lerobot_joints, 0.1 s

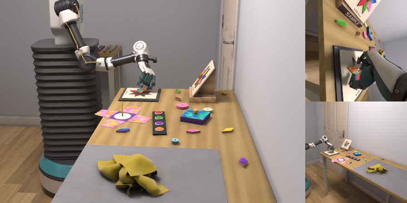R joints 21 19 86 -25 -93 35, 450 -483 19, -33 -27 -90, 62 -78 1, 22, tips 16 21 106, 17 73 108, 7 44 73, -10 42 63, -21 39 58. Torso joints 319. Base. Camera 453 -2221 568, 2 94 -33, 100 -3 -1
{"j1.pos": 20.8, "j2.pos": 19.5, "j3.pos": 86.1, "j4.pos": -24.5, "j5.pos": -92.5, "j6.pos": 35.2, "grip.pos": 23, "thumb_x.pos": 16.2, "thumb_y.pos": 20.9, "thumb_z.pos": 106.3, "index_x.pos": 16.6, "index_y.pos": 73.0, "index_z.pos": 107.6, "middle_x.pos": 6.6, "middle_y.pos": 43.5, "middle_z.pos": 73.0, "ring_x.pos": -10.1, "ring_y.pos": 41.8, "ring_z.pos": 62.9, "little_x.pos": -21.3, "little_y.pos": 39.4, "little_z.pos": 58.3, "t1.pos": 318.6, "forward.pos": 0.0, "left.pos": 0.0, "turn_left.pos": 0.0}

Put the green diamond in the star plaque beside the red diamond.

{"j1.pos": 21.0, "j2.pos": 19.6, "j3.pos": 86.6, "j4.pos": -24.4, "j5.pos": -93.1, "j6.pos": 34.9, "grip.pos": 23, "thumb_x.pos": 15.9, "thumb_y.pos": 21.3, "thumb_z.pos": 106.3, "index_x.pos": 16.3, "index_y.pos": 73.2, "index_z.pos": 107.4, "middle_x.pos": 6.6, "middle_y.pos": 43.5, "middle_z.pos": 73.6, "ring_x.pos": -10.1, "ring_y.pos": 41.8, "ring_z.pos": 64.9, "little_x.pos": -20.8, "little_y.pos": 39.5, "little_z.pos": 58.8, "t1.pos": 318.6, "forward.pos": 0.0, "left.pos": -0.1, "turn_left.pos": 0.0}
